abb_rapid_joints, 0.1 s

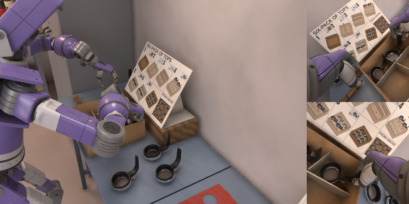R joints 83 44 -80 117 32 -80 75, 491 -111 103, 0 0 -100, 100 -1 0, 10, tips 15 29 124, 16 63 126, 7 45 63, -10 43 56. L joints 94 62 -77 128 52 -67 53, 464 159 189, 2 -2 -100, -96 29 -3, 37, tips 15 -21 125, 21 -73 125, 4 -73 125, -12 -73 122. Torso joints 470. Base. Camera 81 -1031 859, 41 74 -54, 88 -48 0
T_ROB_R: MoveAbsJ [83.1,44.1,-79.9,117.4,32.2,-79.7,75.3], vmax, fine, tool0;
T_ROB_R: g_MoveTo 9.8;
T_ROB_R: Set_thumb [15.5,29.1,124.4];
T_ROB_R: Set_index [16.1,63.2,125.9];
T_ROB_R: Set_middle [6.7,44.6,63.1];
T_ROB_R: Set_ring [-10.1,43.5,55.6];
T_ROB_L: MoveAbsJ [93.5,62.5,-77.2,128.1,52.3,-66.8,53.1], vmax, fine, tool0;
T_ROB_L: g_MoveTo 36.5;
T_ROB_L: Set_thumb [15.4,-21.3,124.6];
T_ROB_L: Set_index [21.3,-72.6,125.1];
T_ROB_L: Set_middle [3.6,-73.0,125.1];
T_ROB_L: Set_ring [-12.5,-73.3,122.0];
Set_torso [469.6];
Set_base [0.0,0.0,0.0];

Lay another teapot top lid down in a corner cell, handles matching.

T_ROB_R: MoveAbsJ [83.2,44.1,-79.8,117.5,32.4,-79.8,75.3], vmax, fine, tool0;
T_ROB_R: g_MoveTo 12.4;
T_ROB_R: Set_thumb [15.5,27.1,124.4];
T_ROB_R: Set_index [16.1,64.4,125.8];
T_ROB_R: Set_middle [6.7,44.7,63.1];
T_ROB_R: Set_ring [-10.1,43.6,55.6];
T_ROB_L: MoveAbsJ [93.5,62.2,-77.2,128.0,52.4,-66.8,53.0], vmax, fine, tool0;
T_ROB_L: g_MoveTo 37.4;
T_ROB_L: Set_thumb [15.5,-20.5,124.6];
T_ROB_L: Set_index [21.3,-73.1,125.1];
T_ROB_L: Set_middle [3.6,-73.6,125.1];
T_ROB_L: Set_ring [-12.4,-73.9,121.9];
Set_base [-0.1,0.0,0.0];
